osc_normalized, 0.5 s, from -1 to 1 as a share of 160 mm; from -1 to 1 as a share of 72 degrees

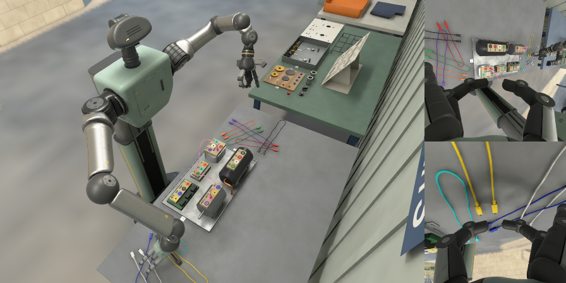R 446 -422 39, -37 1 -93, -12 -99 4, 21, tips 0 -20 129, 23 102 129, 0 18 131, -23 101 131. L 424 329 414, 23 -52 -83, -7 -85 52, 22, tips 0 21 129, 23 -103 129, 0 -19 130, -23 -100 132. Base. Camera 905 -640 1247, -38 54 -75, 84 55 -4

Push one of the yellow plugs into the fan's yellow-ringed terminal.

[-0.006, -0.008, -0.191, 0.000, 0.000, 0.000, 0.67, 0.000, 0.000, 0.000, 0.000, 0.000, 0.000, 0.000, 0.000, 0.000, 0.000, 0.000, 0.000, 0.000, 0.000, 0.000, 0.000, 0.000, 0.000, 0.64, 0.000, 0.000, 0.000, 0.000, 0.000, 0.000, 0.000, 0.000, 0.000, 0.000, 0.000, 0.000, 0.000, 0.000, 0.000]
